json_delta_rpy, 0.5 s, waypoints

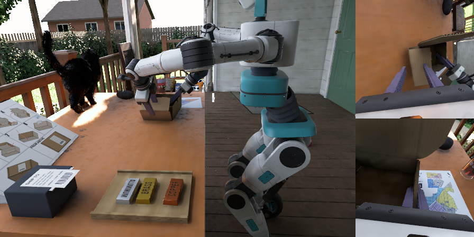R 526 -109 22, 71 4 -70, 5 -100 0, 9. L 517 162 85, 4 -65 -76, 4 -76 65, 58. Base. Camera 127 1146 413, 25 -90 -35, -97 -25 -5

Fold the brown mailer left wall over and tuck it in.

{"right": {"position": {"x": -0.9, "y": -0.4, "z": -5.3}, "rotation": {"roll": -0.1, "pitch": 0.5, "yaw": -0.1}, "grip": 0.06}, "left": {"position": {"x": 2.1, "y": -28.4, "z": -7.2}, "rotation": {"roll": 2.0, "pitch": 0.3, "yaw": 0.1}}, "base": {"forward": 0.0, "left": -0.1, "turn_left": 0.0}}
